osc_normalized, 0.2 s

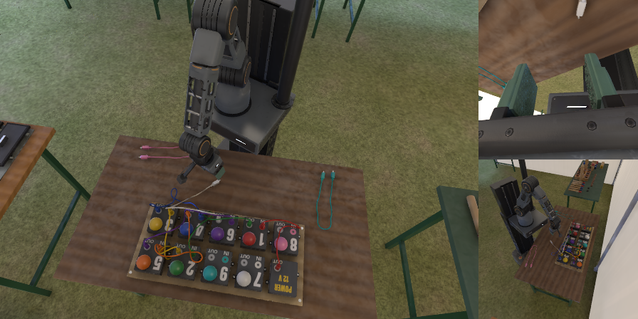R 355 117 193, -22 13 -97, -8 -99 -12, 56. Base. Camera 745 443 1058, -46 -27 -84, -54 84 3

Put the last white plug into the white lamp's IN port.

[-0.016, -0.061, -0.105, 0.008, 0.286, -0.117, -0.19, 0.000, 0.000, 0.000]
